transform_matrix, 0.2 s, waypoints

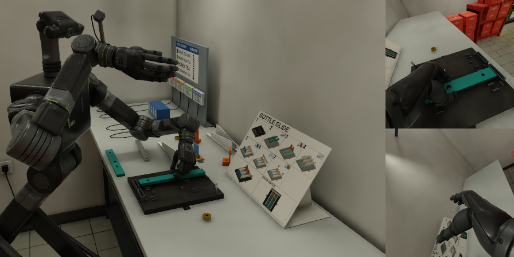R 471 -246 546, 83 54 -11, 54 -84 -8, 96, tips 15 -12 123, 21 106 124, 4 106 125, -13 107 122, -28 104 102. L 443 25 46, -41 -21 -89, -50 87 2, 17, tips 15 -25 124, 15 -68 125, 7 -45 62, -10 -42 56, -22 -41 51. Base. Camera 677 -1246 721, -12 93 -35, 99 13 2
right matrix: 0.137 0.536 0.833 0.471 -0.012 -0.840 0.543 -0.246 0.990 -0.084 -0.109 0.546; gripper: 0.096; thumb: 0.015 -0.012 0.123; index: 0.021 0.106 0.124; middle: 0.004 0.106 0.125; ring: -0.013 0.107 0.122; little: -0.028 0.104 0.102
left matrix: -0.765 -0.500 -0.405 0.443 -0.453 0.866 -0.214 0.025 0.458 0.020 -0.889 0.046; gripper: 0.017; thumb: 0.015 -0.025 0.124; index: 0.015 -0.068 0.125; middle: 0.007 -0.045 0.062; ring: -0.010 -0.042 0.056; little: -0.022 -0.041 0.051
base: 0.000 0.000 0.000

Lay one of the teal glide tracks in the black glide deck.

right matrix: 0.137 0.536 0.833 0.471 -0.012 -0.840 0.543 -0.246 0.990 -0.085 -0.109 0.546
left matrix: -0.766 -0.500 -0.405 0.443 -0.453 0.866 -0.214 0.025 0.457 0.020 -0.889 0.041; gripper: 0.002; thumb: 0.017 -0.046 0.118; index: 0.018 -0.047 0.119; middle: 0.007 -0.044 0.063; ring: -0.011 -0.042 0.056; little: -0.021 -0.040 0.052
